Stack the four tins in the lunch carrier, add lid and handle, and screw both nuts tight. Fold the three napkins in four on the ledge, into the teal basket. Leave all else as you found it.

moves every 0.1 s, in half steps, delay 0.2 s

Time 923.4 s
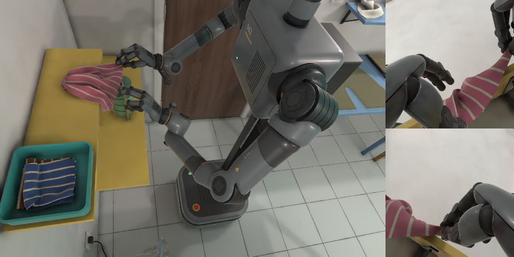C555 R450656431407526474475403493000t515539624i524551625m506550625r486543556e559639505 L460667394403521512521598497062t517492624i527414625m506414625r487460567e546652311

hold
Lt500502500i500498500m500498500
L498504504500502504500t500508500i501493500m500492500
L493506509501504508500t500512500i501488500m500488500
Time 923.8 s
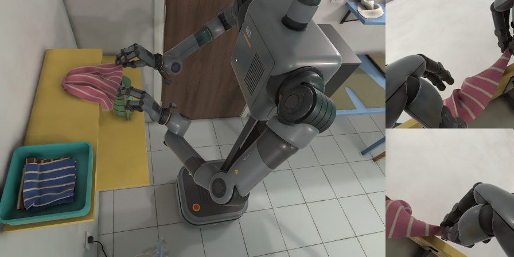C555 R450656431407526474475403493000t515539624i524551625m506550625r486543556e559639505 L460667394403521512521598497063t517493624i527414625m506414625r487460567e546653311

L491508511501504510500
L491508511501504510500t500505499
L491506511501502508500
L491506509501502508500
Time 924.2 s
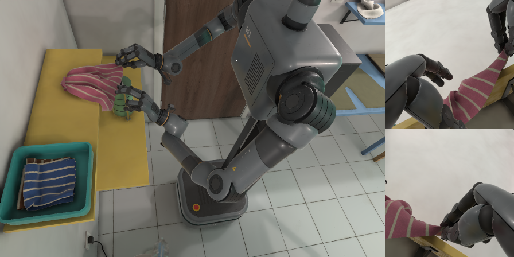C555 R450656431407526474475403493000t515539624i524551625m506550625r486543556e559640505 L458668396402514515514599497086t517504624i528402625m506402625r487460567e543652314

L487504507
L483500504
L481498504
L480498504
